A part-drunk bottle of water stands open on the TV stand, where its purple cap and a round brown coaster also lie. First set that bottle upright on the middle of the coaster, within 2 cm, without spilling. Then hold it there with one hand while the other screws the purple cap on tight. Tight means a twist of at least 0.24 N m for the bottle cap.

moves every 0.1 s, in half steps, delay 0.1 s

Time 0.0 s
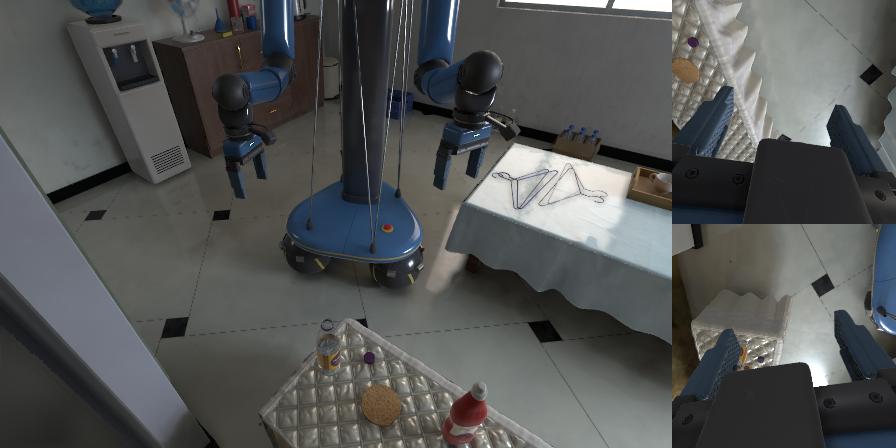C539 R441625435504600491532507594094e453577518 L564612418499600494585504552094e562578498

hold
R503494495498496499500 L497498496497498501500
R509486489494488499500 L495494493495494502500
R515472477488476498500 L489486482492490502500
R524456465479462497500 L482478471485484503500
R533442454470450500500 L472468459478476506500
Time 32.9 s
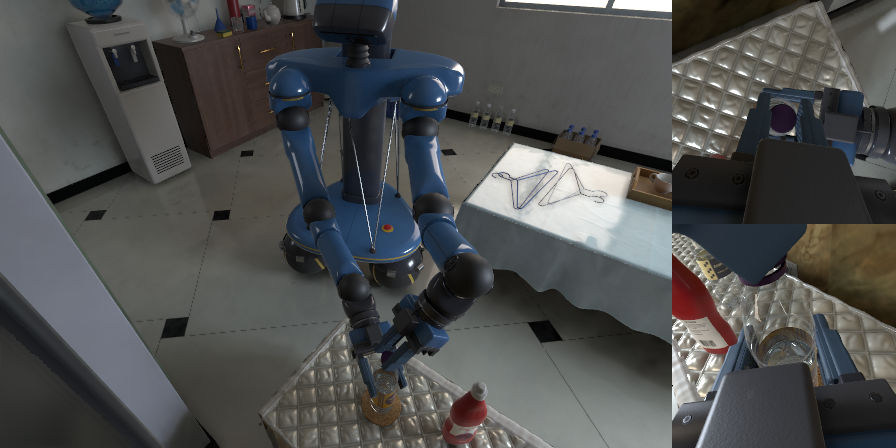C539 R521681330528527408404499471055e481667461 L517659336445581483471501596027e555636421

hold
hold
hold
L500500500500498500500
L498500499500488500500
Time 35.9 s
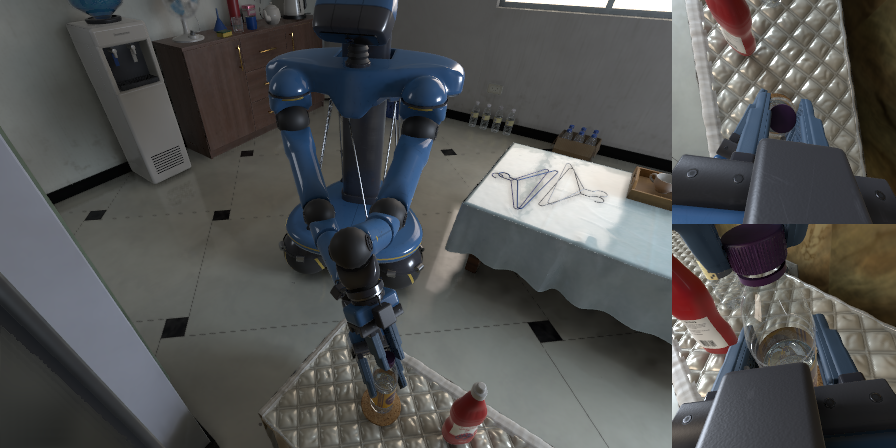C539 R521681331528527408404500471055e481668461 L521658334530582450415499448027e530648430

L497500498502556501500
L497500498500560500500
L496500500500562500500
L495500502501562498500
L495500502501562498500
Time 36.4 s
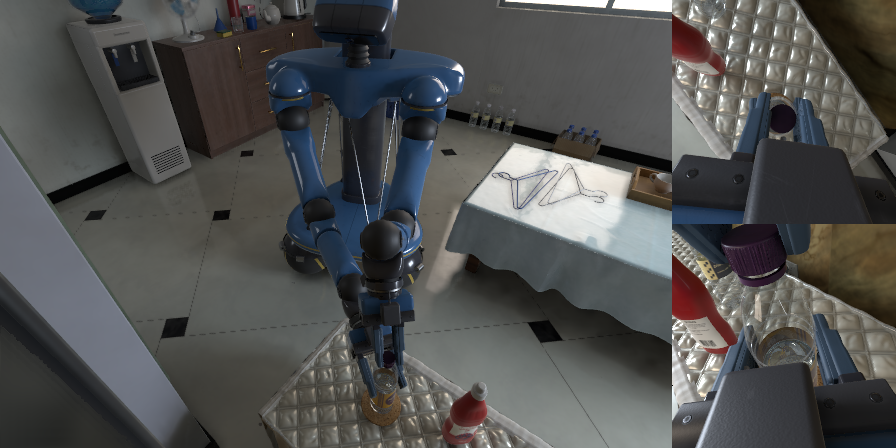C539 R521681331528527408404499471055e481668461 L520659334499582442400499500027e539657430

L495500502500564500500
L496500503500564500500
L496500503501564498500
L496500503501562498500
L498500503501558498500
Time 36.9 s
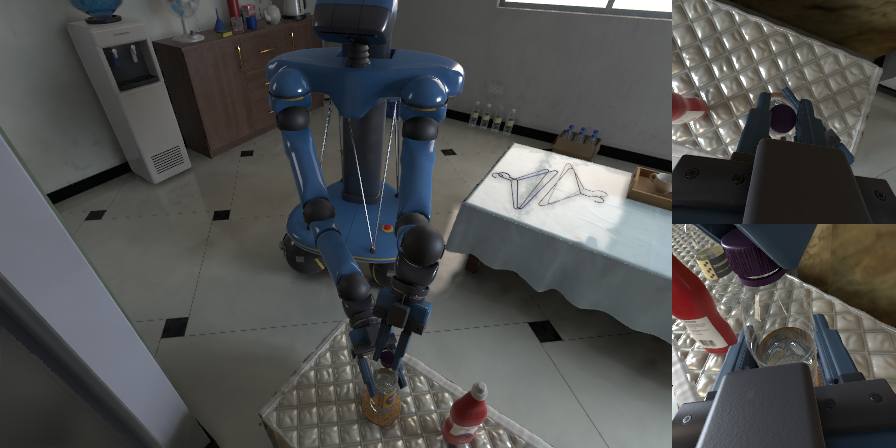C539 R521681330528527408404499471055e481667461 L518659334467582453418500557027e549655427

L500500504500548500500
L501500503500536500500
L501500503501526498500
L502500501501520498500
L502500501501514498500
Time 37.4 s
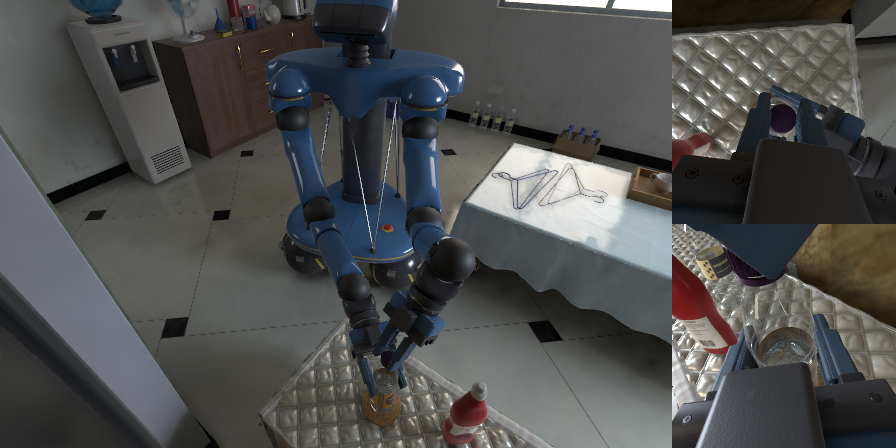C539 R521681331527527408404499472055e481668461 L517659335452581468444500583027e553648424

L502500501501512498500
hold
hold
L502500501500504500521
hold
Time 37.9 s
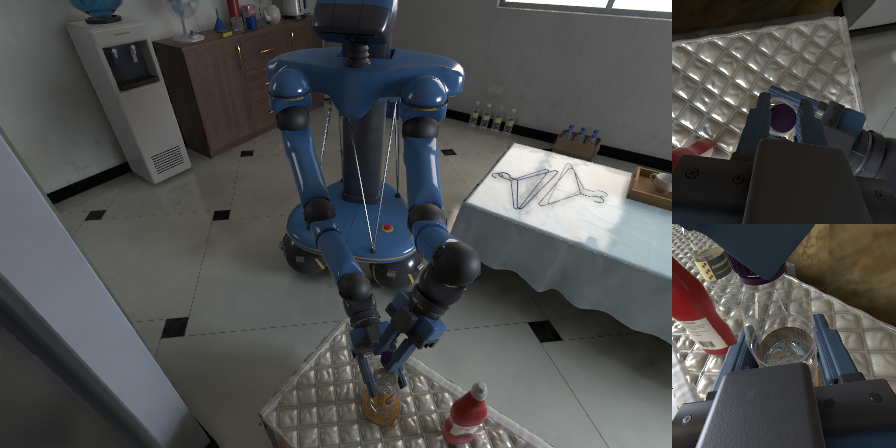C539 R521681331526527407404499472055e481668461 L517659335450582471448499586027e554646424

hold
L502500501501502498500
hold
hold
hold
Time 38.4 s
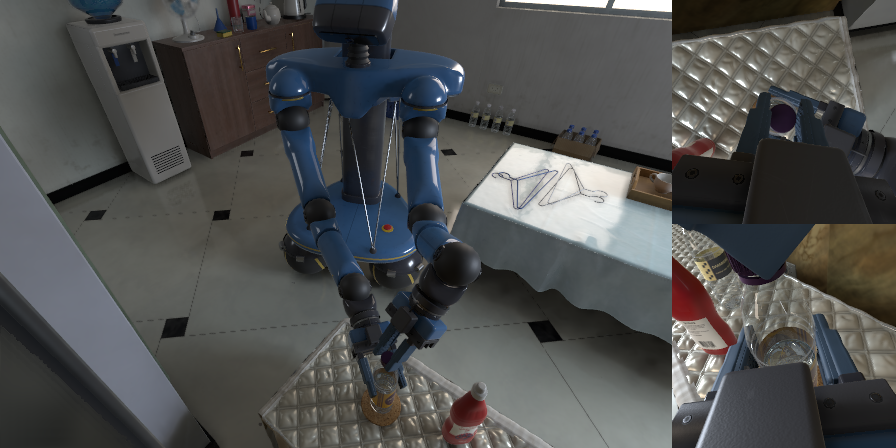C539 R521681331527527407404499472055e481668461 L517659335450582471449499586028e554646423

hold
R500500500500500500524
L503492502
L507484504
L516468509
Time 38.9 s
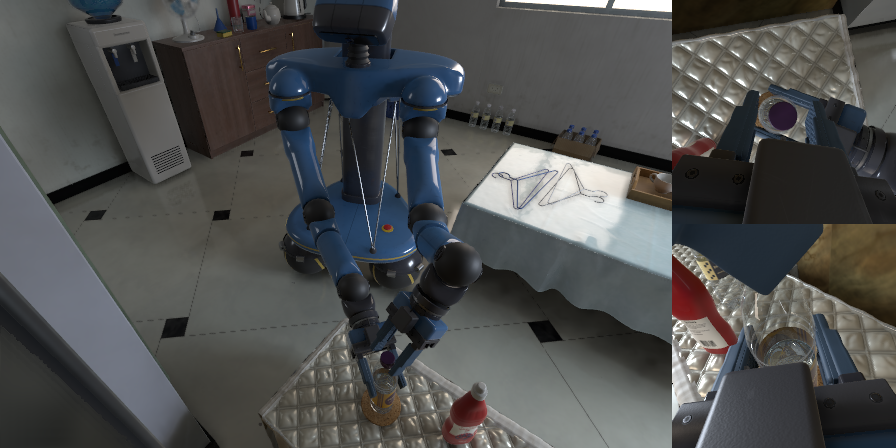C539 R521681331528527408404500471055e481668461 L518658335450582471450500586048e554645423

L523452515
L529444518
L529446518
R499498506 L523458513
R496498516500498500500 L516472509
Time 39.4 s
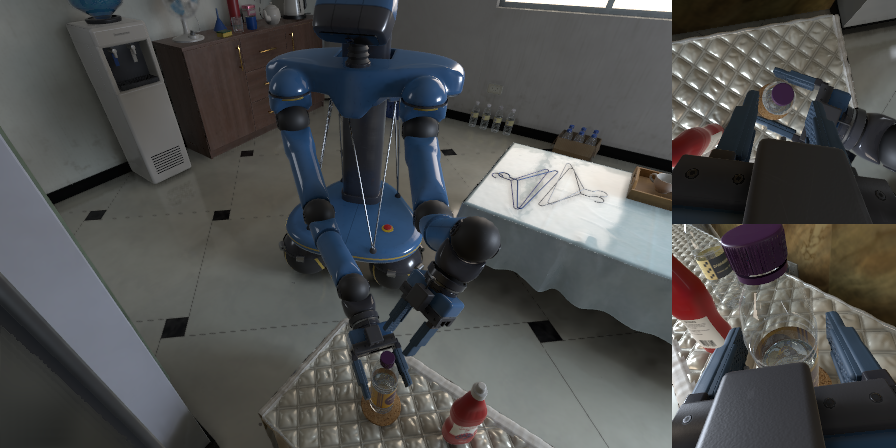C539 R521681331528527408404500471079e481668461 L525645339450582471449500586048e558641422

R490498534 L506488506
R483492550500498500500 L501496503
R481486558501498498500
R482482556499498497500
R487486543
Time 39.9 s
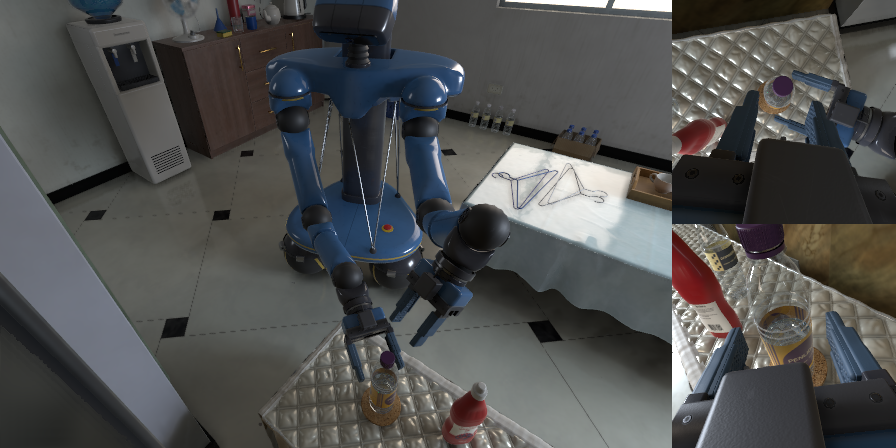C539 R517679342530527408405501469079e477683472 L526643340450582471450499586048e558641422

R493490528
R497494514
hold
hold
hold
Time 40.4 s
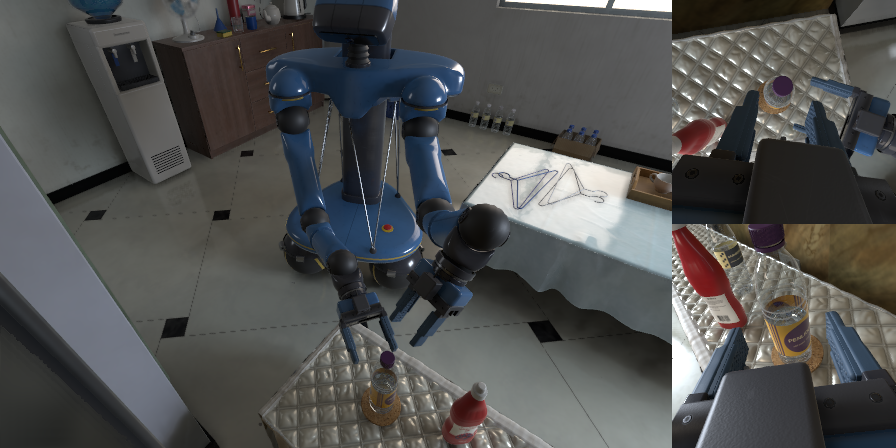C539 R516677348530527408405501469079e476686474 L526643340450582472450499586048e558641422

hold
hold
hold
hold
hold
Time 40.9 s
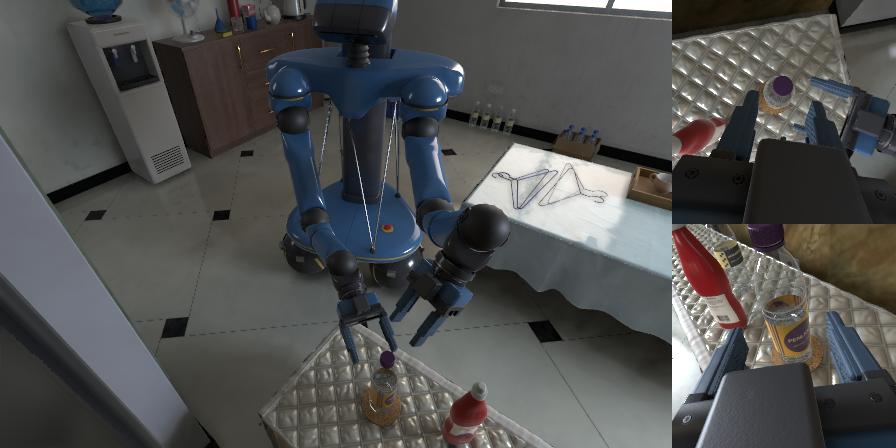C539 R516677348530527408405501469079e476686474 L526643340450582472450499586048e558641422

hold
hold
hold
hold
hold
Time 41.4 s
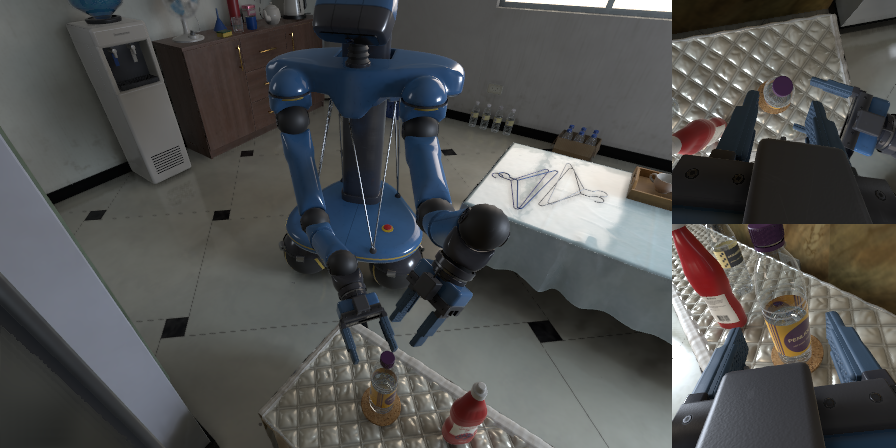C539 R516677348530527408405501469079e476686474 L526643340450582472450499586048e558641422

done
